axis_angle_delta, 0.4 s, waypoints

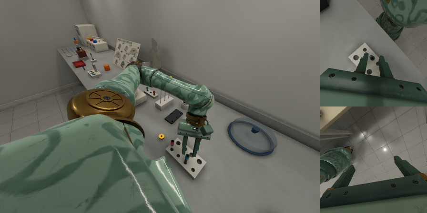R 199 -677 196, 0 0 -100, 0 -100 0, 110. L 300 192 121, -30 -40 -87, -80 59 1, 30. Base. Head 65 43. Camera 122 75 528, 31 66 -68, 91 -42 0

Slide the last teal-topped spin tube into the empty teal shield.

right position: 0.0 0.0 0.0
left position: 0.2 0.3 -3.7; rotation: -0.94 -0.34 0.09 0.8
base: 0.0 0.0 0.0
